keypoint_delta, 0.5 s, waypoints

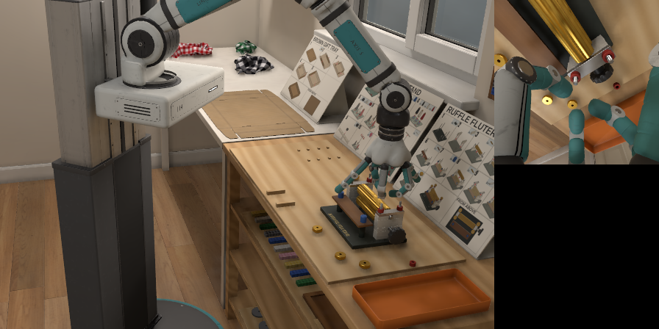R 352 644 1315, 1 100 0, 27 -1 -96, 26, tips 0 -21 133, 111 -36 131, 13 17 133, -12 17 132, -105 -34 136. Base. Camera 792, 1 40 92, 100 -3 0

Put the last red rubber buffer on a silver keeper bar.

R501498500497499504500499495t500500500i503499497m500500500r500500500l492497492 B500500500
